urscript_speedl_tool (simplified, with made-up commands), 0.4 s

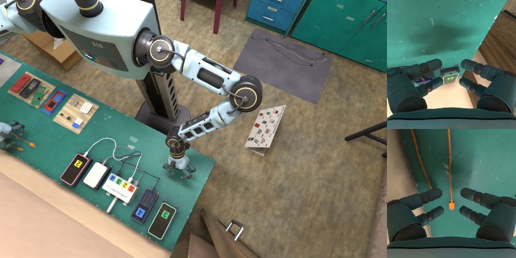R -861 933 275, 0 100 -1, 46 0 89, 27, tips 19 -21 109, 19 21 109, -19 22 109, -19 -21 109. L -64 906 94, 3 84 -54, 88 -28 -38, 28, tips 19 22 109, 19 -22 109, -19 -22 109, -19 22 109. Base. Camera 1774, -1 95 32, 100 1 0

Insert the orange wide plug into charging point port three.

right: speedl(in_tool([-0.039, -0.001, 0.070, -0.01, 0.03, 0.00]), a=5)
right: rq_move(231)
right: set_thumb([0.000, 0.011, -0.008])
right: set_index([0.000, -0.018, -0.013])
right: set_middle([0.000, -0.018, -0.013])
right: set_ring([0.000, 0.018, -0.013])
left: speedl(in_tool([0.000, 0.000, 0.000, 0.00, 0.00, 0.00]), a=5)
left: rq_move(192)
left: set_thumb([0.000, 0.000, 0.000])
left: set_index([0.000, 0.000, 0.000])
left: set_middle([0.000, 0.000, 0.000])
left: set_ring([0.000, 0.000, 0.000])
set_base([0.000, 0.000, 0.000])
